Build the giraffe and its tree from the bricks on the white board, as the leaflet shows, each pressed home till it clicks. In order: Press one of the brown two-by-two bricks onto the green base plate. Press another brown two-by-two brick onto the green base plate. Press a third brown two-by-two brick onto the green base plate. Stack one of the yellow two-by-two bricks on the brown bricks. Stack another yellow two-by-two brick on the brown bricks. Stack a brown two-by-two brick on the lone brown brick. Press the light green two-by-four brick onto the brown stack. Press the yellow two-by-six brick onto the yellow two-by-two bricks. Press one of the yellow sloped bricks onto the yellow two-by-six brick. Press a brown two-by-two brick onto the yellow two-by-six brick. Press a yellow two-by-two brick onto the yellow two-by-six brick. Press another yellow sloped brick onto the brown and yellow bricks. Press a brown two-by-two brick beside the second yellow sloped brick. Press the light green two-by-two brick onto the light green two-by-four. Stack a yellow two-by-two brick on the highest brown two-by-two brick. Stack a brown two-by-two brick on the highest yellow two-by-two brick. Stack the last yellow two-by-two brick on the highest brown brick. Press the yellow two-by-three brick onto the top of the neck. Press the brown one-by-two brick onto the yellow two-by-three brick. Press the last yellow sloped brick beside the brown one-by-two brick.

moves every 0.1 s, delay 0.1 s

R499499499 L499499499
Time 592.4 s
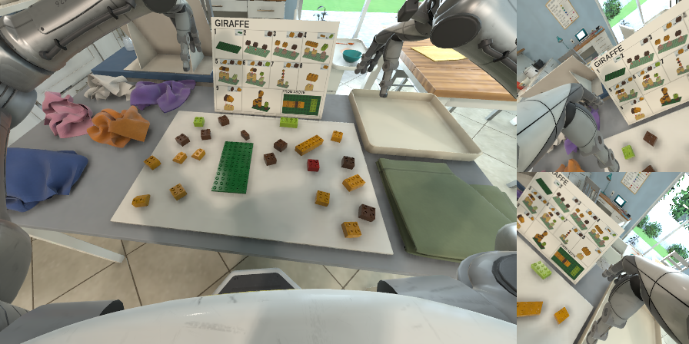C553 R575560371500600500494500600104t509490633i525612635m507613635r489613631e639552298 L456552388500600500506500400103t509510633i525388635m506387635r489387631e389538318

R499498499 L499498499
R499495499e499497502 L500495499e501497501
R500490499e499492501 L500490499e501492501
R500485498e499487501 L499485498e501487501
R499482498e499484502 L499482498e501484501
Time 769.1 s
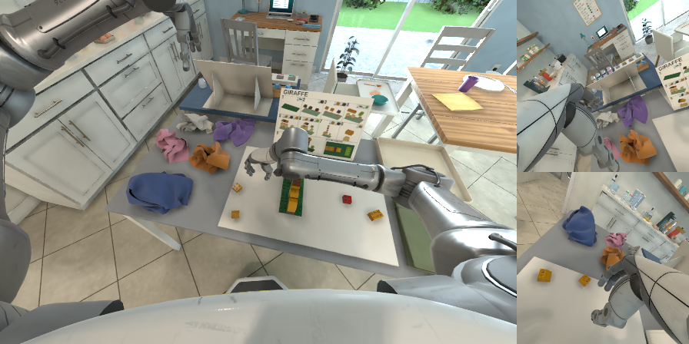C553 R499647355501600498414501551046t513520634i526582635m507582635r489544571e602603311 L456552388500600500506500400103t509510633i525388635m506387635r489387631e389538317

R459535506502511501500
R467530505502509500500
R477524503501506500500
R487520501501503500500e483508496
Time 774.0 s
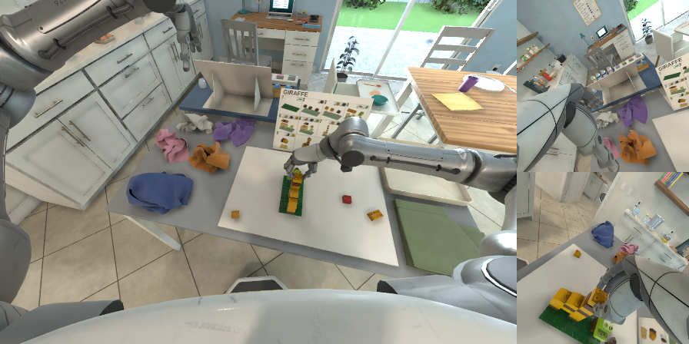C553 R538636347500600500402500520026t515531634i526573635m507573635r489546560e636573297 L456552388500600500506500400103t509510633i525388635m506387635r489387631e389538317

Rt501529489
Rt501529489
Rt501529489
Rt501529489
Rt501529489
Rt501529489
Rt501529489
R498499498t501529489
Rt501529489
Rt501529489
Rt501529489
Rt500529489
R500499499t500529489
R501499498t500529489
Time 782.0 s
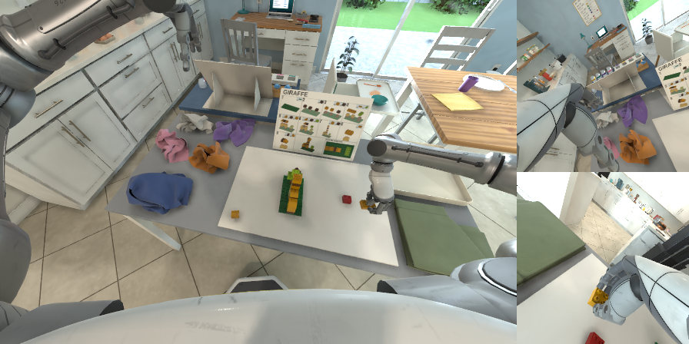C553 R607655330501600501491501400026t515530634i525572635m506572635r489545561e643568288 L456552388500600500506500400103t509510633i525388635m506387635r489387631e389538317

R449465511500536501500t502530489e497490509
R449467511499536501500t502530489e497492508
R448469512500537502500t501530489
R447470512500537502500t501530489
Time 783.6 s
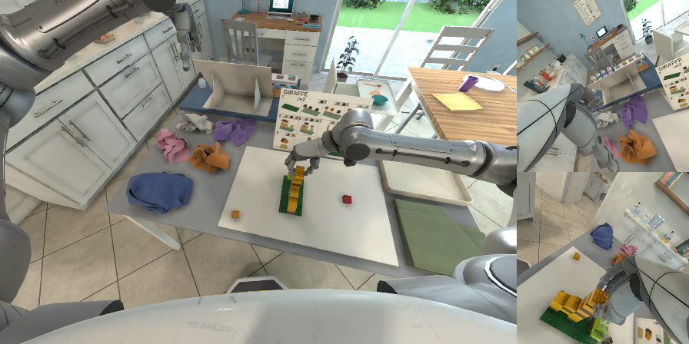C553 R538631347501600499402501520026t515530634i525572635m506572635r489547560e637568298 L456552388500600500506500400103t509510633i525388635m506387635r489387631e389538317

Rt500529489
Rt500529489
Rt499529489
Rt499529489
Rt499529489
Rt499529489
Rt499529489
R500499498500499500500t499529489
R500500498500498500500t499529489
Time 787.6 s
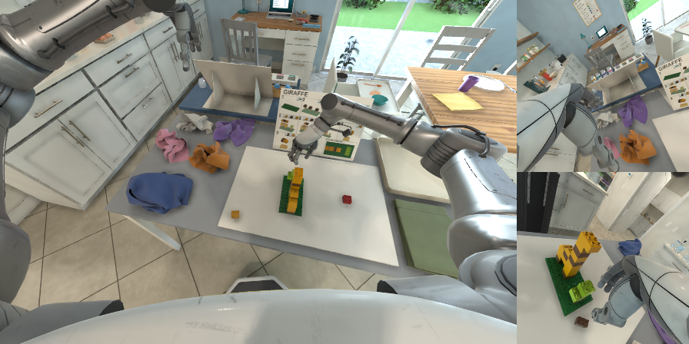C553 R547649377499600499409498458039t514523634i526578635m507579635r489544571e612578319 L456552388500600500506500400103t509510633i525388635m506387635r489387631e389538317

R502538507502495498500
R502526502502497498500
R502514500
R500506499
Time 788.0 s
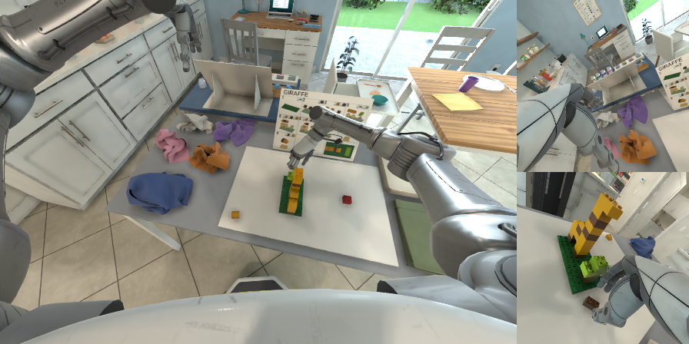C553 R549667382499600500414499449039t514523634i526578635m507579635r489544571e600586322 L456552388500600500506500400103t509510633i525388635m506387635r489387631e389538317

R500501499
hold
hold
hold
R500505498t501504500i500497500m500497500
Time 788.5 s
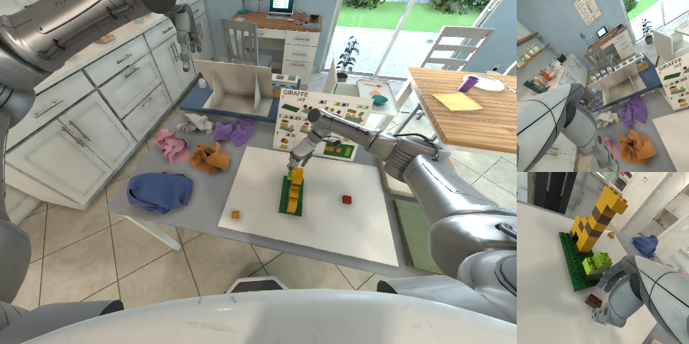C553 R549668382500600500414500449039t514523634i526578635m507579635r489544571e599587323 L456552388500600500506500400103t509510633i525388635m506387635r489387631e389538317

R500511498t501505500i500496500m500496500
R500512499t501505500i500496500m500496500
R500507499t501504500i500496500m500496500
R500503499t501504500i500496500m500496500
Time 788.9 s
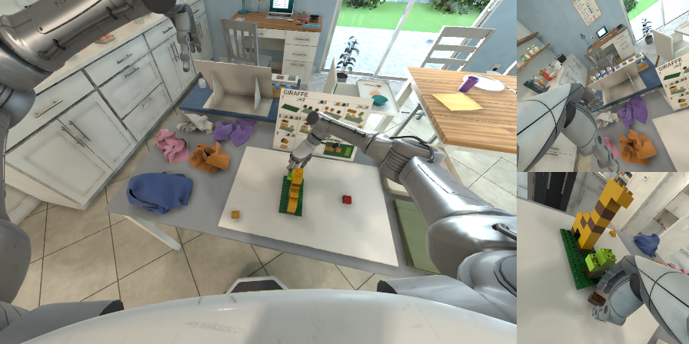C553 R549672382500600500414500449032t515527634i526575635m507575635r489544571e597589323 L456552388500600500506500400103t509510633i525388635m506387635r489387631e389538317

Rt501504500i500496500m500496500
Rt501504500i500496500m500496500
Rt501504500i500496500m500496500
Rt501504500i500496500m500496500
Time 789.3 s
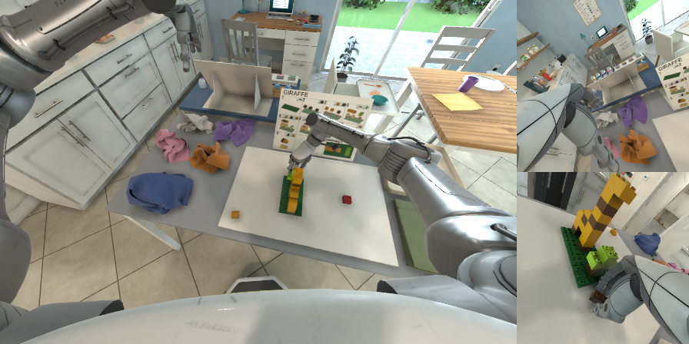C553 R549673382500600500414500449022t515532634i526570635m507570635r489544571e596589323 L456552388500600500506500400103t509510633i525388635m506387635r489387631e389538317

Rt501504500i500495500m500496500
Rt501504500i500495500m500496500
R500498498t501504500i500495500m500496500
Rt500501500i500499500m501500500
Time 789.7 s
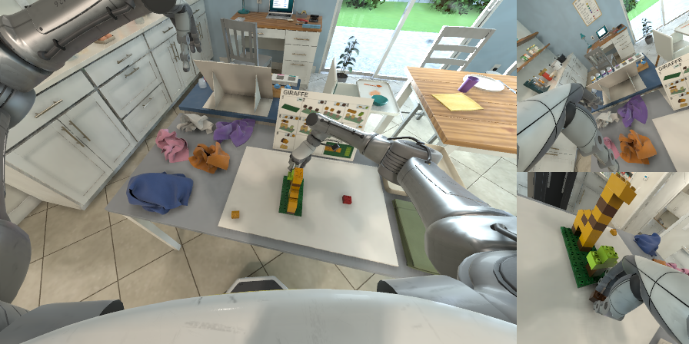C553 R549673382500600500414500449014t516536634i526565636m507566635r489544571e596589323 L456552388500600500506500400103t509510633i525388635m506387635r489387631e389538317

R500495498t501512496i499495498m500496498r500500499
R499484497t503524490i498489495m499490495r500500497
R499471496500498500500t504532486i497485494m499485493
R498454490500494500500t503529487i497484494r500500497e516478504
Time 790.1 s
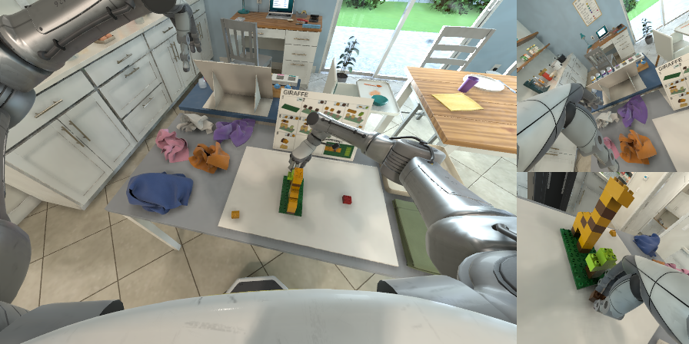C553 R549671382500600500414501449011t516538634i526564635m507565635r489544570e598588322 L456552388500600500506500400103t509510633i525388635m506387635r489387631e389538317

R495441483499490500500t503529488m499485493r500500497e519471503
R493436475499485500500t503529487r500500497e518469502
R491435470499481501500t503529487r500500497e514470502
R489437466499478501500t503529487r500501497e510471503
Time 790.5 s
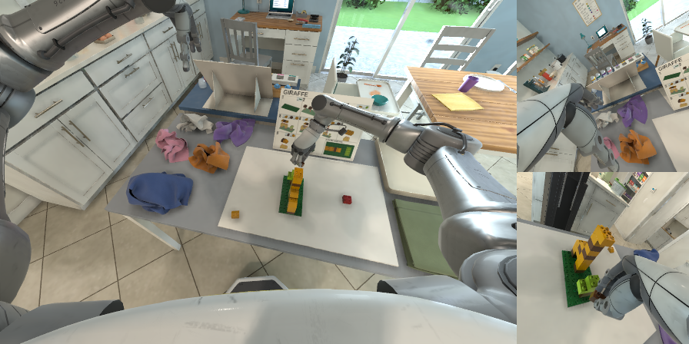C553 R547648375501600501422501437010t517538634i526564635m507564635r489544566e608577322 L456552388500600500506500400103t509510633i525388635m506387635r489387631e389538317

R488442463499476500500t503529487r500501497
R488456459498474500500t503529487r500501497
R487472457498472500500t503529487r500501497
R487490459498473499500t503529487
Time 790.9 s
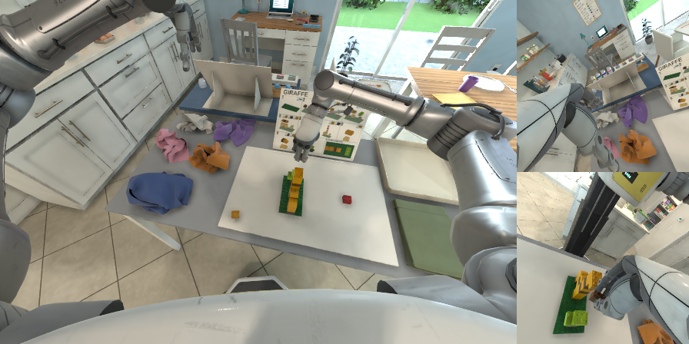C553 R542624360500600502448501415009t517539634i526564635m506565635r489545563e613565322 L456552388500600500506500400103t509510633i525388635m506387635r489387631e389538317

R489502465499477499500t503529487i497484493r500501499
R492510476499485500500t503529487r500501499
R496513487498492500500t503529487
R498509494t503529487i496484494
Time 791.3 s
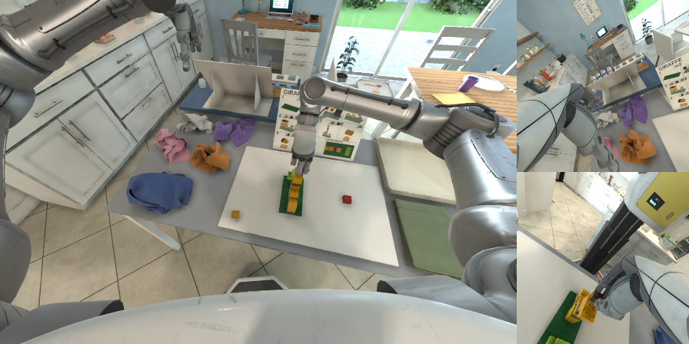C553 R538624346500600501478501403009t517538634i526564635m506564635r489546560e611566323 L456552388500600500506500400103t509510633i525388635m506387635r489387631e389538317

R499504497t503529487
R499501498t503529487e498497502
Rt502529487e498498502
Rt502529487i498483493
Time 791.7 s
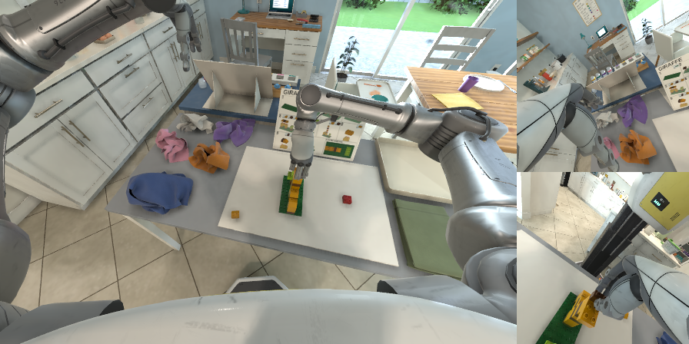C553 R537627345501600500480500402009t517539634i525565635m506564635r489546560e610567324 L456552388500600500506500400103t509510633i525388635m506387635r489387631e389538317

Rt502529487
Rt502528487
Rt502529487
Rt502529487
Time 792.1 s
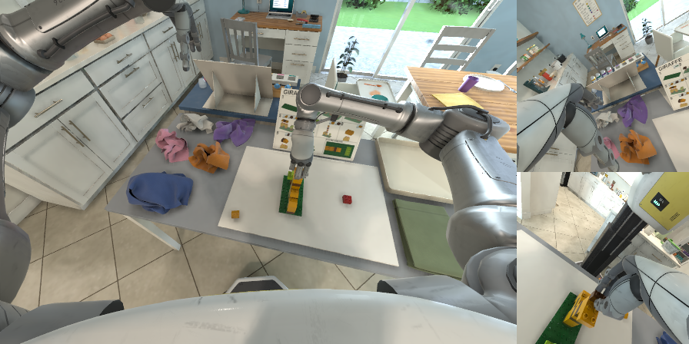C553 R537626345500600500480500402009t517539634i526564635m506564635r489546560e610567324 L456552388500600500506500400103t509510633i525388635m506387635r489387631e389538317

R500499500498498501500t502529487
R501499502496497501500t502529487
Rt502529487
R500500501t502529487
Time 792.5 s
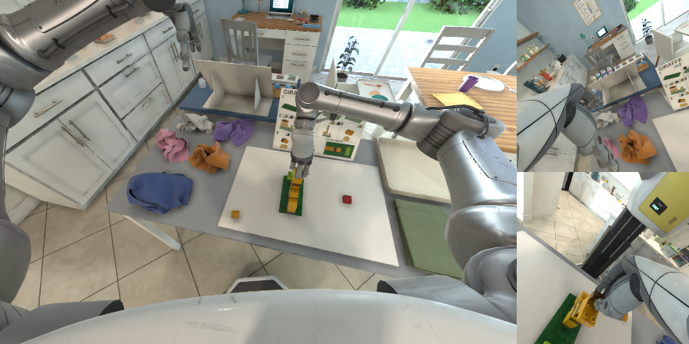C553 R538626345500600496483496402009t517539634i526564635m506564635r489546560e609567324 L456552388500600500506500400103t509510633i525388635m506387635r489387631e389538317

Rt502529487
R500500498t502529487
R499501497t502529487
R499503497t501529487
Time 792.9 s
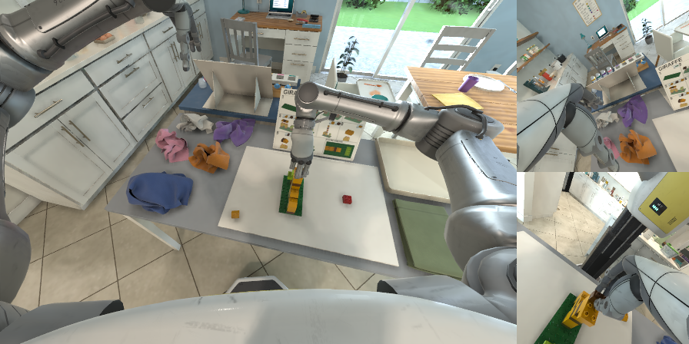C553 R538627345500600496483496402009t517539634i526564635m506564635r489546560e608568324 L456552388500600500506500400103t509510633i525388635m506387635r489387631e389538317

R500505498t501529487
R501507499t501529487
R502508499t501529487
R502507499t501528487
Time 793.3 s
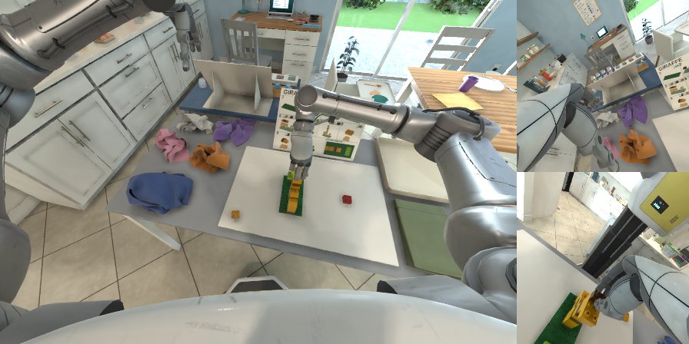C553 R537629345499600496483496402009t517539633i526564635m506564635r489546560e608569324 L456552388500600500506500400103t509510633i525388635m506387635r489387631e389538317

R502507499t501528488
Rt501529488i497484494
Rt501529488
Rt503530487
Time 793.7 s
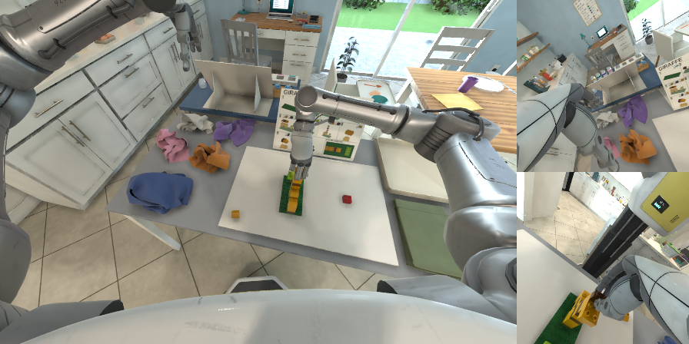C553 R538629346499600496483496402009t517538633i526564635m506564634r489546560e609569325 L456552388500600500506500400103t509510633i525388635m506387635r489387631e389538318

Rt502523491i498488496m500490496
R501505500t501508498i499496499m500496499
R501504500t500499500i500501500m499500500
R500502499m499500500
R500499499t500499500m500500499
R500498499t500499500i500500499m500501500
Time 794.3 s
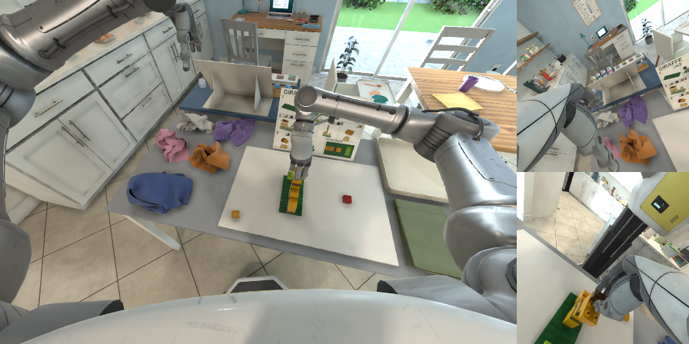C553 R537629345500600496483496402013t516537633i526566635m506566635r489546560e608569324 L456552388500600500506500400103t509510633i525388635m506387635r489387631e389538317

R500496499t500497500i500502500m500503500
R498489498502501500500t499492500i500507500m500507500r500499503
R495482496504503499500t498489500i500511500m501510500r500499506
R487482494504509499500t498488500i500512500m501512500r500499507
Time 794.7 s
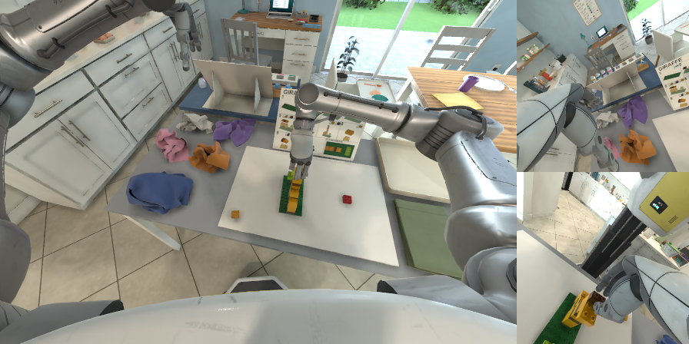C553 R537626345500600498482498402023t515532634i526570635m506571635r489546561e609568324 L456552388500600500506500400103t509510633i525388635m506387635r489387631e389538317

R477487492501515500500t498490500i500510500m501510500r500499506
R469497489500519501500m500506500r500499505
R463507487500523501500r500499504e494509501
R457520485500528500500
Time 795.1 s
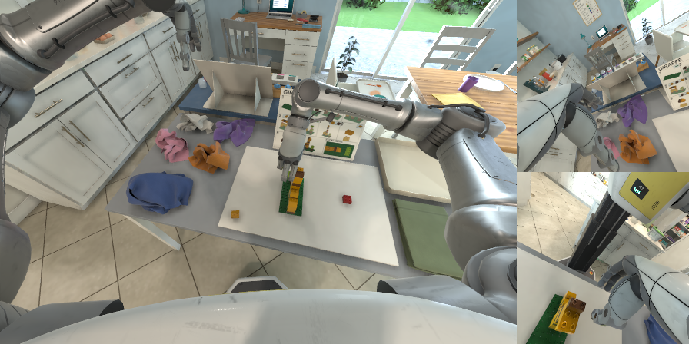C553 R526623342501600500460501409046t514520634i526582635m507582635r489544569e608567325 L456552388500600500506500400103t509510633i525388635m506387635r489387631e389538317

R453530484500531500500
R450537483500532501500
R451540483501532502500
R452543482501531502500
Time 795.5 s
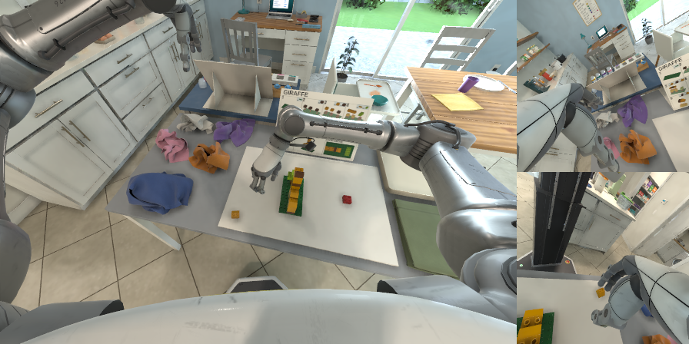C553 R506636336502600499424501435046t514520634i526582635m507582635r489544571e604577324 L456552388500600500506500400103t509510633i525388635m506387635r489387631e389538317

R454544483501530502500
R457544484502528502500
R461541485502525502500
R467535487501521501500
